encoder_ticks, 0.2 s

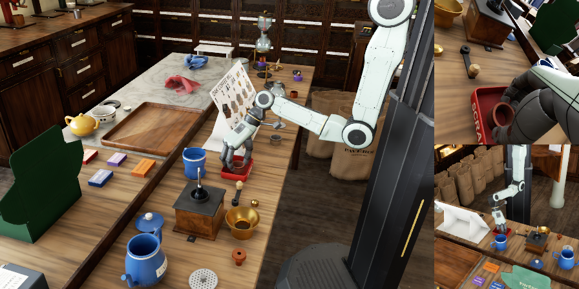R joints 35 -4 108 30 -82 -55, 473 -138 36, 0 0 -100, 93 36 0, 43, tips 20 23 149, 31 87 150, 8 85 150, -13 52 67. Torso joints 738. Base. Camera 697 994 817, -11 -85 -52, -99 13 0
2447,2002,3271,2394,1114,1424,43,20,23,149,31,87,150,8,85,150,-13,52,67,738,0,0,2048

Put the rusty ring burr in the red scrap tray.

2446,2000,3271,2393,1117,1423,29,20,35,147,30,81,149,8,79,148,-13,52,67,738,0,0,2048
